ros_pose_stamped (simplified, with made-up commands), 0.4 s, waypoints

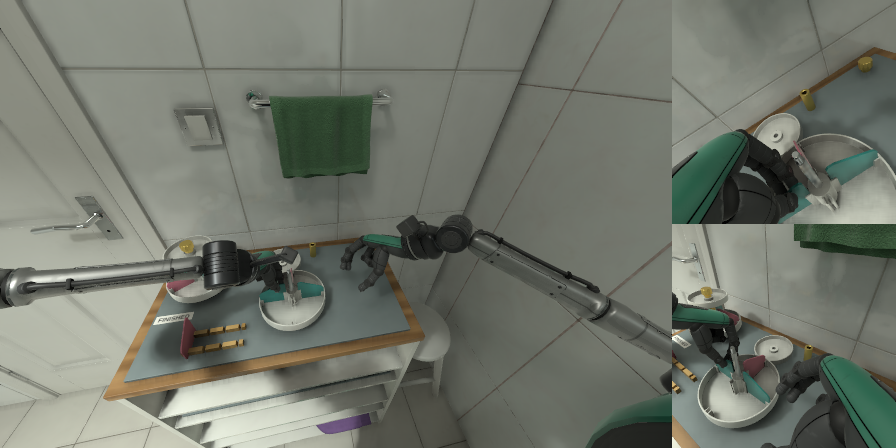R 434 -119 164, -17 55 -82, 95 31 1, 51, tips 15 14 124, 24 80 126, 6 80 126, -10 40 66, -21 39 59. L 486 62 100, -1 -18 -98, -100 6 0, 0, tips 15 -40 125, 23 -55 125, 6 -54 126, -10 -42 57, -22 -42 52. Base. Camera 114 -15 554, 79 -15 -60, -17 -98 1
right_pose: {position: {x: 0.4340, y: -0.1192, z: 0.1645}, orientation: {x: -0.557, y: -0.774, z: -0.181, w: 0.241}}
right_gripper: {position: 0.0510}
right_thumb: {thumb_x: 0.0150, thumb_y: 0.0137, thumb_z: 0.1243}
right_index: {index_x: 0.0240, index_y: 0.0797, index_z: 0.1258}
right_middle: {middle_x: 0.0061, middle_y: 0.0797, middle_z: 0.1256}
right_ring: {ring_x: -0.0100, ring_y: 0.0400, ring_z: 0.0659}
right_little: {little_x: -0.0215, little_y: 0.0387, little_z: 0.0594}
left_pose: {position: {x: 0.4861, y: 0.0621, z: 0.1001}, orientation: {x: 0.684, y: -0.724, z: 0.060, w: 0.066}}
left_gripper: {position: 0.0000}
left_thumb: {thumb_x: 0.0149, thumb_y: -0.0403, thumb_z: 0.1246}
left_index: {index_x: 0.0233, index_y: -0.0549, index_z: 0.1252}
left_middle: {middle_x: 0.0060, middle_y: -0.0538, middle_z: 0.1258}
left_ring: {ring_x: -0.0102, ring_y: -0.0423, ring_z: 0.0570}
left_little: {little_x: -0.0218, little_y: -0.0415, little_z: 0.0520}
base: {forward: 0.0000, left: 0.0000, turn_left: 0.000}

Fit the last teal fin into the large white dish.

right_thumb: {thumb_x: 0.0150, thumb_y: 0.0138, thumb_z: 0.1243}
right_index: {index_x: 0.0240, index_y: 0.0790, index_z: 0.1258}
right_middle: {middle_x: 0.0066, middle_y: 0.0793, middle_z: 0.1256}
right_ring: {ring_x: -0.0101, ring_y: 0.0396, ring_z: 0.0657}
right_little: {little_x: -0.0212, little_y: 0.0387, little_z: 0.0594}
left_pose: {position: {x: 0.4856, y: 0.0623, z: 0.0934}, orientation: {x: 0.684, y: -0.724, z: 0.060, w: 0.066}}
left_thumb: {thumb_x: 0.0151, thumb_y: -0.0486, thumb_z: 0.1225}
left_index: {index_x: 0.0227, index_y: -0.0510, index_z: 0.1233}
left_middle: {middle_x: 0.0057, middle_y: -0.0487, middle_z: 0.1234}
left_ring: {ring_x: -0.0103, ring_y: -0.0425, ring_z: 0.0567}
left_little: {little_x: -0.0214, little_y: -0.0415, little_z: 0.0520}
base: {forward: 0.0000, left: -0.0001, turn_left: 0.000}
